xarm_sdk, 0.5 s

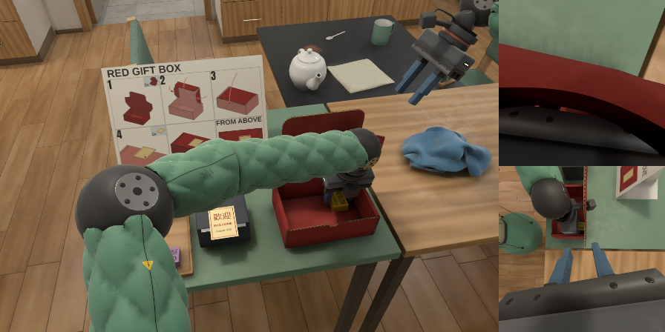R 866 -270 1101, -4 52 -86, 98 17 6, 34. L 836 -142 828, 21 -1 -98, -4 -100 0, 47. Base. Camera 267 191 1566, 70 -13 -71, -20 -98 -2
right.set_servo_cartesian([866.4, -270.0, 1100.9, 176.0, -31.0, 102.1])
right.set_gripper_position(259)
left.set_servo_cartesian([835.8, -142.0, 828.2, 179.9, -12.1, -2.5])
left.set_gripper_position(362)
base.move(0.0, 0.0, 0.0)

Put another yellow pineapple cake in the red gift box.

right.set_servo_cartesian([866.1, -270.3, 1101.0, 176.0, -30.9, 102.1])
left.set_servo_cartesian([832.1, -133.3, 900.2, 179.9, -12.1, -2.5])
